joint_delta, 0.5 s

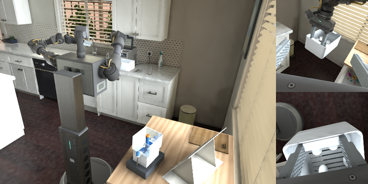R joints 127 -12 -132 56 -59 59 -105, 610 6 460, 1 10 -99, 100 -3 0, 59. L joints 140 78 -113 130 -21 16 -68, 466 235 615, 51 -84 -21, -86 -52 0, 110. Torso joints 888. Base. Camera -1118 -1008 1016, 83 36 -42, 42 -91 4

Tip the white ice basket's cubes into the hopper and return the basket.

R499492491490501509498486 L498500499497501501498500 B366517351
